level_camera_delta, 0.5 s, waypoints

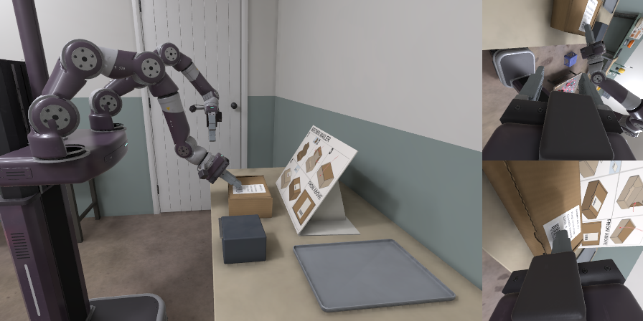R -14 366 911, 78 62 5, 62 -78 3, 0. L -127 238 1184, 8 67 -74, 9 -75 -66, 70. Base. Camera 459, 0 29 96, 100 0 0

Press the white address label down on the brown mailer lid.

R504505501500500503501 L500500500500500500500 B500500500
